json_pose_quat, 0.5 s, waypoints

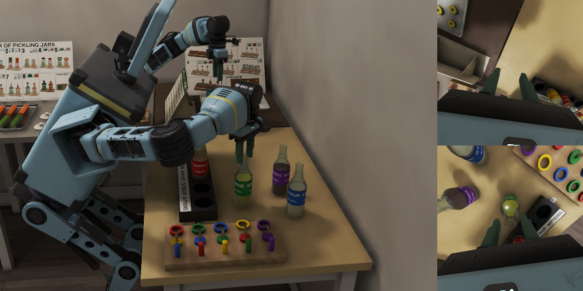R 541 -202 180, -1 0 -100, -62 -78 0, 42. L 450 339 260, 0 -1 -100, 34 -94 1, 42. Base. Camera 466 -1449 861, -1 89 -46, 100 1 1
{"right": {"position": [0.541, -0.202, 0.180], "rotation": [0.001, 0.945, -0.328, -0.003], "gripper": 0.042}, "left": {"position": [0.450, 0.339, 0.260], "rotation": [0.004, 0.985, 0.173, 0.000], "gripper": 0.042}, "base": [0.000, 0.000, 0.000]}

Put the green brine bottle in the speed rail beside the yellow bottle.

{"right": {"position": [0.541, -0.202, 0.168], "rotation": [0.000, 0.945, -0.328, -0.003], "gripper": 0.002}}
